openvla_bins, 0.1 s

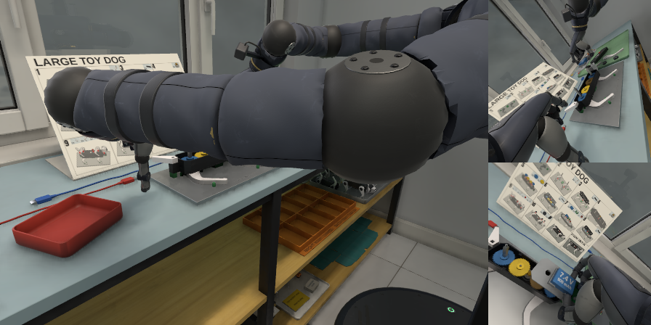R -15 -114 788, -2 93 38, -74 -26 62, 18, tips 17 23 107, 17 68 108, 6 45 63, -10 42 56, -22 42 51. L -166 -3 560, 1 72 69, -6 69 -72, 71, tips 16 12 123, 16 -104 124, 6 -43 74, -10 -40 66, -21 -39 59. Base. Camera 1024, 2 -93 -37

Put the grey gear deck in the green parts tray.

143 124 140 128 128 128 9 128 128 128 128 128 128 128 128 128 128 128 128 128 128 128 128 128 128 128 128 128 189 128 128 128 128 128 128 128 128 128 128 128 128 128 128 128 128 128 128
